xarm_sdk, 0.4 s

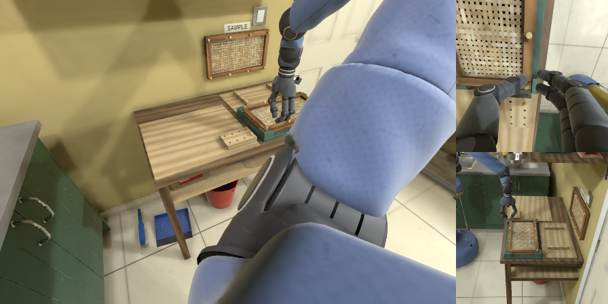R 240 -852 113, 1 -1 -100, -81 59 -1, 17, tips 0 -21 177, 15 19 178, -15 19 178. Base. Head -63 42. Camera 89 -82 584, 34 -66 -67, -89 -45 0
arm.set_servo_cartesian([240.4, -852.0, 112.7, -179.4, -0.1, -126.3])
arm.set_gripper_position(95)
arm.move_thumb(0.0, -20.8, 177.3)
arm.move_index(15.2, 18.9, 178.1)
arm.move_middle(-15.2, 18.6, 178.1)
base.move(0.0, 0.0, 0.0)
head.move(-62.9, 41.8)

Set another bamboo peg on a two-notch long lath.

arm.set_servo_cartesian([306.9, -784.6, 107.1, -179.5, 0.3, -126.3])
arm.set_gripper_position(94)
arm.move_thumb(0.0, -20.5, 177.1)
arm.move_index(15.2, 18.5, 178.2)
arm.move_middle(-15.2, 19.0, 178.2)
base.move(0.0, -0.1, 0.0)
